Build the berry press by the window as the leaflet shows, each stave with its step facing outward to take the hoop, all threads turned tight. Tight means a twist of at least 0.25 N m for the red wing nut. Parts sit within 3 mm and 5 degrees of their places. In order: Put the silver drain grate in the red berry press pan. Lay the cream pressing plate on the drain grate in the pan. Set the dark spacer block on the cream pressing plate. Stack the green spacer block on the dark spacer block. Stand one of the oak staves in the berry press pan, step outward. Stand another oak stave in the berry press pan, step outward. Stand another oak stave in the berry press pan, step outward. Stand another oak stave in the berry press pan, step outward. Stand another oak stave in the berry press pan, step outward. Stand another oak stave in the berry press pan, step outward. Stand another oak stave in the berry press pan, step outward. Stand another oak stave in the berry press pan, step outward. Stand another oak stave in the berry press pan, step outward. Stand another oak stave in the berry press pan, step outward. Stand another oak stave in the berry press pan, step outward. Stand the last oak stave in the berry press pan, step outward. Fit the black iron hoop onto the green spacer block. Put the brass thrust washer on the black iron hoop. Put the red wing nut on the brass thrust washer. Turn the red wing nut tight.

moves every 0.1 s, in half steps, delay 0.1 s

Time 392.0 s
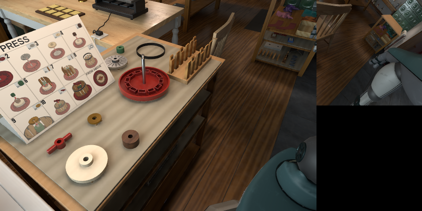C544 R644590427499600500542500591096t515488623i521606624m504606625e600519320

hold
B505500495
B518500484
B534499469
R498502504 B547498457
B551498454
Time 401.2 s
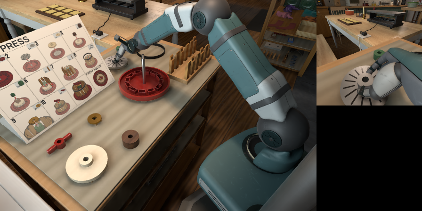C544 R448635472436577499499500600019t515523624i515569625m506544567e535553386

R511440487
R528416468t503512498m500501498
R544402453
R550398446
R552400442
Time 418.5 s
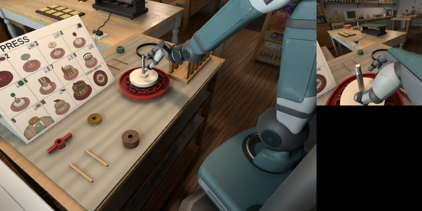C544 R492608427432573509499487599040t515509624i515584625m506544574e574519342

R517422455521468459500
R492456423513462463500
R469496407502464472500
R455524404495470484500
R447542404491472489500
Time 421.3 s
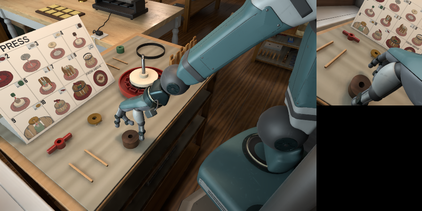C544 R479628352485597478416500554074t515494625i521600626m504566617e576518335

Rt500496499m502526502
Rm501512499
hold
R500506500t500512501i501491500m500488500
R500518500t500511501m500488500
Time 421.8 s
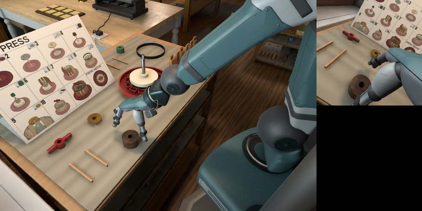C544 R479628352485597478416500554096t515488623i523601626m507605625e576518335

R500530500t500514501i501492500m500488500
R500534500t500504500i500499499m500495500
R500532500t500504500i500497500
R500528500
R500520500t500504500i499500500m500498500
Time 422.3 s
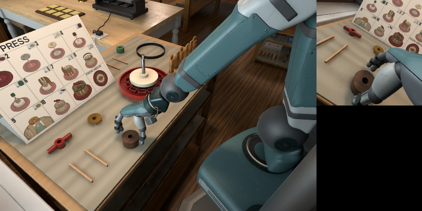C544 R479634352485597478416500554074t515502625i524592626m507590625e569519337

Rt500511500i500497500m500495499
Rt500503500i500500499m500498500
Rt500498500i500499500m500501500
hold
Rt500504500i500495500m500495500
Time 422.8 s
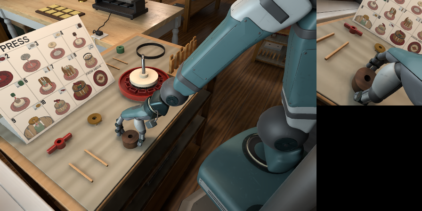C544 R479637352485597478416500554067t515507625i524590625m507588625e567519337

Rt500504500i500496500m500495500
Ri500496500m500495500
Rt500504500i500496500m500495500
Ri500496500m500495500
Rt500504500i500496500m500495500
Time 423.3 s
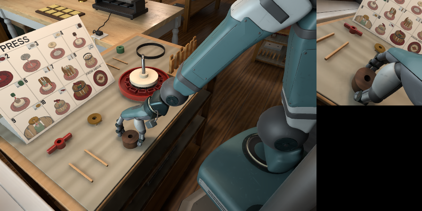C544 R479637352485597478416500554058t515510625i523584626m507582625e567519337

Rt500504500i500495500m500495500
Rt500499500i500495500m500499500
Ri500495500
Ri500495500m500501500
Rt500504500i500499500m500498500
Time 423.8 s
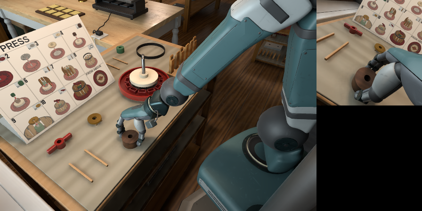C544 R479637352485597478416500554052t515511625i524577626m507578625e567519337

Rt500511499i500497499m500495499
Rt501517498i500495499m500492498
Rt501517498i499493499
Rt501517498i499491499m500491498
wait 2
R500480502
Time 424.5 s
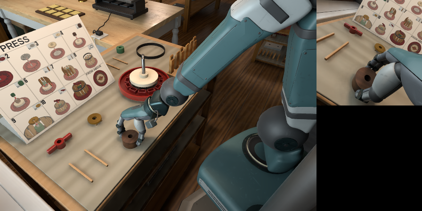C544 R479637352485597478416500554048t515514625i524576625m507577625e567519337

R500458504
R497432520500504498500
R491414539500508498500
R490404553502512500500
R490400559502512500500
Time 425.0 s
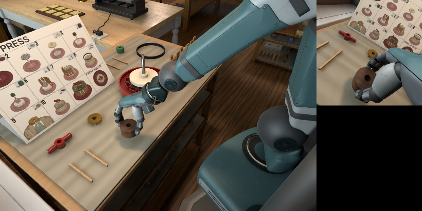C544 R478624356486597479418500557048t515514625i524576625m507577625e577518335

R487398561502512500500
R489400565502512498500
R495406572502514498500
R502416580500518500500
R513438593500522500500
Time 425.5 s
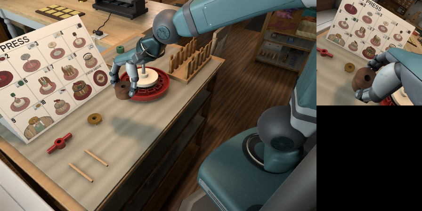C544 R475596375484597482426500567048t515514625i524576625m507577625e584518332

R524458606502524500500
R532480613502526500500
R538498615500528500500
R535510617500528500500
R529516619500526500500
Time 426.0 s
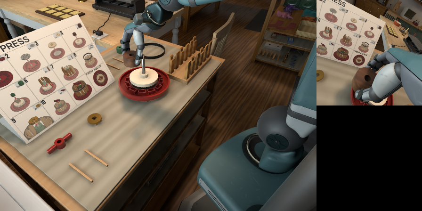C544 R481588401480597486443500582048t515514625i524576625m507577625e578518335

R523522618500524502500
R518526610500522502500
R512530577500516502500
R509532543t502517497
R505522516502504500500
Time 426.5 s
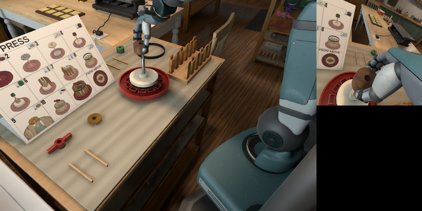C544 R485593425477597489459501591048t515514625i524576625m507577625e571519344

R504508506
hold
hold
R502508500
R504514500
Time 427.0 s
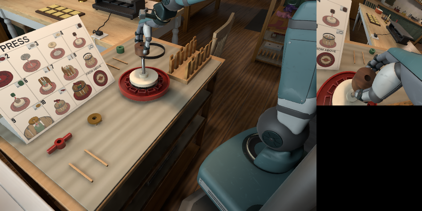C544 R485596427476597490460500592048t516514624i524576625m507577625e570520346

R504520500
R502522500
R500526500
R500530500
R500546500
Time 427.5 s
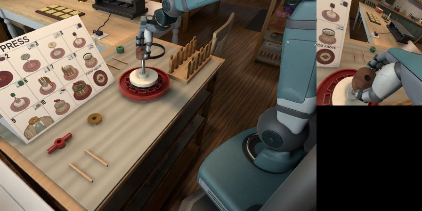C544 R486602427476597490460500592048t516514624i524576625m507577625e568520347

R500558500
R500566500
R500562500
R500548500
R500530500
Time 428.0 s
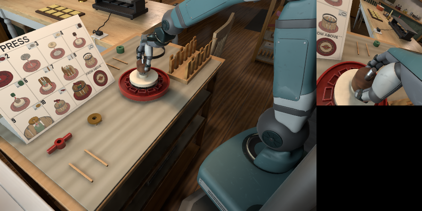C544 R486617427476597490460500592048t516514624i524576625m507577625e564522352

hold
R500502500
R500502500
hold
Rt500513499i499494499m500494499
Rt500504500i500498500m500498500
Rt500499500i500501500m500501500
Rt500497500i500503500m500503500
R500502500t500496500i500505500m500505500
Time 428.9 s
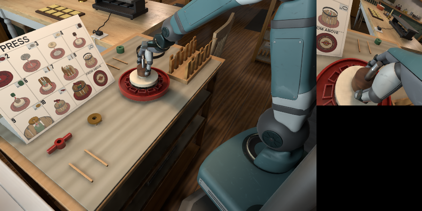C544 R486620427476597490460500592051t516512624i524577626m507578625e563522353

R500500500500500500500t500491500i500512500m500512500
Rt499494500i500510500m500509500
Rt499497500i500506500
R500500500
hold
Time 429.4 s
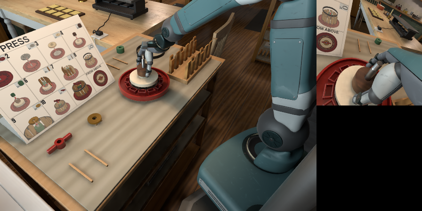C544 R486620427476597490460500592069t515505624i524589626m507589625e563522353

hold
R500482500t500504500m500499500
R494462502500502502500t500508500i499497500m500497500
R471444510503506514500t500503500i500499500m500499500
R446438522504512526500t500498500
R431446541506516533500
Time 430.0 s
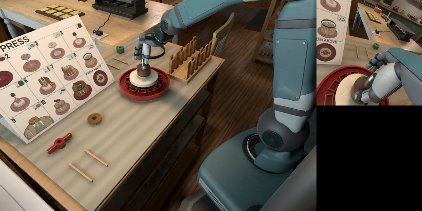C544 R482611429470595492463496593062t515510624i524587626m507587625e564521351

R428464557503518534500
R432490575504518530500
R441512590504516526500
R453528599502516522500
R460536603501516518500
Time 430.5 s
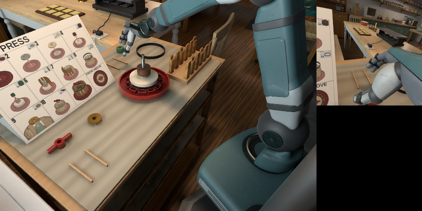C544 R464606447446584501480486597066t515507624i524587626m507587625e555526360

R466540604499516514500
R470540604497516512500
R476540609493516510500
R480540609491516507500
R482540611490514505500
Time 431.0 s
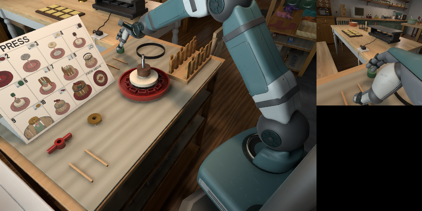C544 R454616474438578506495489599066t515507624i524587626m507587625e543541379

R486540611490514503500
R486538607488514503500
R489536599488514503500
R495536570492510503500
R501534538
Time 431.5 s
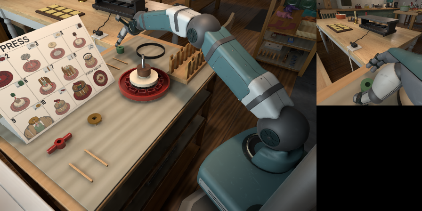C544 R449625501436577505508500600066t515507624i524587626m507587625e534568397

R503520514
hold
R502502502500500500500
hold
hold
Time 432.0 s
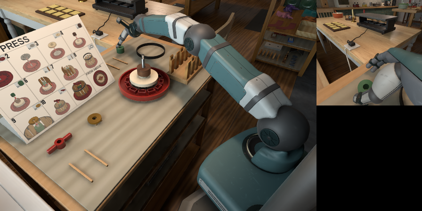C544 R449629503436577506509500600066t515507624i524587626m507587625e533577400

R500510500t500505500i500496500m500495500
R500522500
R500534500i500496500
R502534500t500504500
R502528500t500510499i499495499m500495499
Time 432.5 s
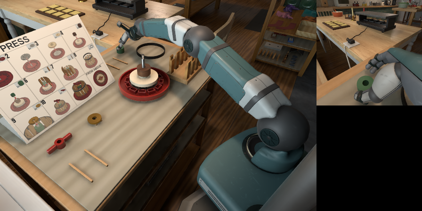C544 R449635504436577506509500600057t515511624i524583626m507583625e533579401

R500522500t500503500i500498500m500498500
R500514500t500497500i500501500m500501500
Ri500502500
hold
hold
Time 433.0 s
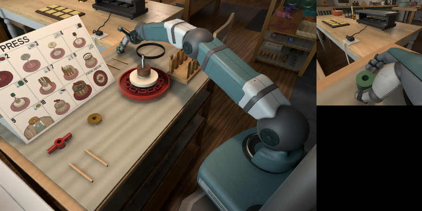C544 R450638504436577506509500600056t515512624i524582625m507582625e533580401

Rt500506500i500495500m500495500
Rt500506500
Ri500495500m500495500
Rt500504500i500495500m500495500
Rt500504500i500495500m500495500
Ri500495500m500495500
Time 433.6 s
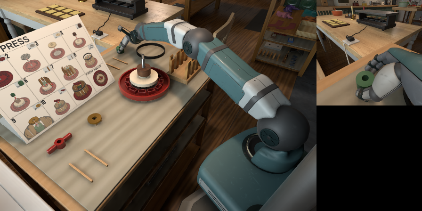C544 R450638504436577506509500600043t515518624i524575625m507575625e533580401

Rt500504500i500496500m500495500
Rt500499500i500496500m499500500
Ri500496500m500501500
Ri500495500
Rt500507499i500499500m500497499
